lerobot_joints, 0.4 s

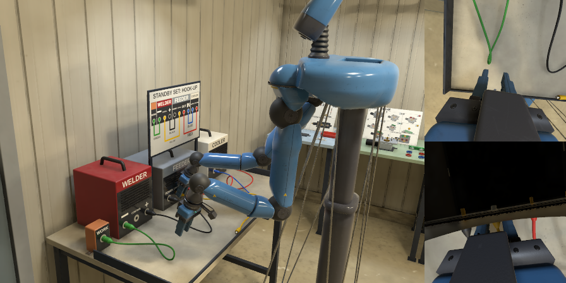R joints -19 27 62 -10 -67 24, 664 -53 903, 42 -2 -91, -6 -100 -1, 31. L joints 34 -7 123 13 -101 -37, 400 374 982, 34 -4 -94, -12 -99 0, 31. Torso joints 785. Base. Camera -243 1452 1713, 42 -86 -29, -89 -45 3
{"right_j1.pos": -18.8, "right_j2.pos": 27.4, "right_j3.pos": 62.5, "right_j4.pos": -9.7, "right_j5.pos": -66.7, "right_j6.pos": 24.4, "right_grip.pos": 33, "left_j1.pos": 34.2, "left_j2.pos": -6.6, "left_j3.pos": 123.1, "left_j4.pos": 12.9, "left_j5.pos": -100.9, "left_j6.pos": -36.9, "left_grip.pos": 33, "t1.pos": 784.6, "forward.pos": 0.0, "left.pos": 0.0, "turn_left.pos": 0.0}

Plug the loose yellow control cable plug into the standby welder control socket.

{"right_j1.pos": -19.0, "right_j2.pos": 26.4, "right_j3.pos": 65.5, "right_j4.pos": -9.8, "right_j5.pos": -68.7, "right_j6.pos": 24.3, "right_grip.pos": 33, "left_j1.pos": 11.9, "left_j2.pos": -16.1, "left_j3.pos": 131.7, "left_j4.pos": -2.7, "left_j5.pos": -97.1, "left_j6.pos": 7.4, "left_grip.pos": 33, "t1.pos": 784.6, "forward.pos": 0.2, "left.pos": 0.0, "turn_left.pos": 0.0}
